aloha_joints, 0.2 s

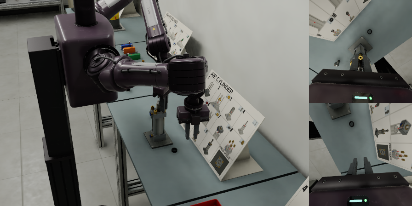R joints 121 57 -131 128 -69 5 76, 370 -239 172, 0 0 -100, 98 -18 0, 19. L joints 126 -1 -124 116 -45 19 -24, 339 -23 175, -1 1 -100, -74 -67 0, 12. Torso joints 826. Base. Camera -108 -1211 966, 28 81 -52, 95 -32 0
[2.192, -0.017, -2.168, 2.032, -0.782, 0.323, -0.416, 0.11, 2.112, 0.987, -2.280, 2.233, -1.206, 0.083, 1.332, 0.18, 0.826, 0.000, 0.000, 0.000]

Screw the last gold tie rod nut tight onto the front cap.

[2.258, -0.061, -2.220, 2.042, -0.683, 0.339, -0.871, 0.00, 2.111, 0.988, -2.280, 2.232, -1.206, 0.082, 1.331, 0.18, 0.826, 0.000, 0.000, 0.000]
